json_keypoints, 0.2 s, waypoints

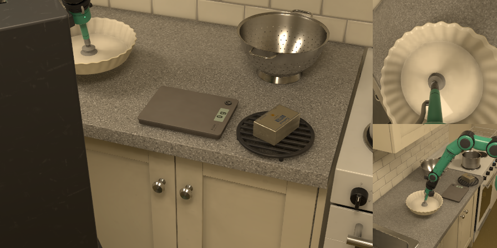R 526 -317 64, 26 -17 -95, -95 -21 -23, 0. Camera -917 58 857, 75 -34 -57, -42 -91 -1
{"arm": {"points": [494.1, -296.6, 178.2, 535.2, -315.0, 66.5, 516.2, -319.2, 62.0]}}

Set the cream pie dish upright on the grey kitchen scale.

{"arm": {"points": [487.9, -299.4, 182.7, 529.1, -319.4, 71.3, 510.0, -323.5, 66.8]}}
